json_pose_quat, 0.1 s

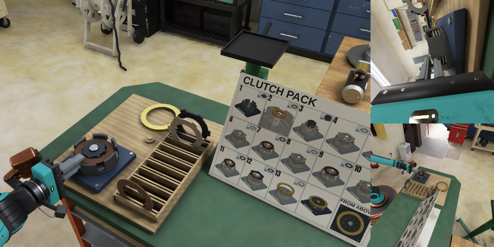R 569 300 976, 99 2 -10, -10 -1 -99, 9. Base. Camera 239 -284 1629, 62 44 -65, 57 -82 -1
{"arm": {"position": [0.569, 0.300, 0.976], "rotation": [0.477, -0.531, 0.519, -0.470], "gripper": 0.009}, "base": [0.000, 0.000, 0.000]}

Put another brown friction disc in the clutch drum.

{"arm": {"position": [0.548, 0.300, 0.979], "rotation": [0.472, -0.531, 0.524, -0.469], "gripper": 0.016}}
